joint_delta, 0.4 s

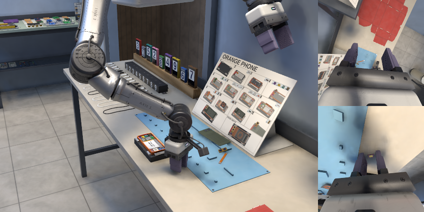R joints 27 36 -72 81 42 -63 35, 396 -235 16, 0 0 -100, 24 -97 0, 26. L joints 77 -3 -80 73 42 -86 -108, 624 -116 442, 56 0 -83, -1 -100 -1, 63. Torso joints 603. Base. Camera 1060 -900 645, -69 60 -41, 66 75 0

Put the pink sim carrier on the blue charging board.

R497495499488498508497500 B500500500
